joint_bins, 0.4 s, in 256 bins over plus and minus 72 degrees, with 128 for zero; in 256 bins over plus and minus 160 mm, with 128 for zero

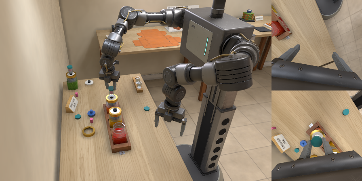R joints 98 4 -123 68 -73 20 97, 585 -148 1059, -9 -14 -99, -83 55 0, 36. L joints 111 44 -126 125 -64 1 -151, 430 310 1093, 0 0 -100, -68 73 0, 110. Torso joints 907. Base. Camera 838 982 1832, -28 -77 -57, -94 33 1

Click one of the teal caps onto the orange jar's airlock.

127 144 137 148 140 113 135 60 128 128 128 128 128 128 128 255 128 128 128 128
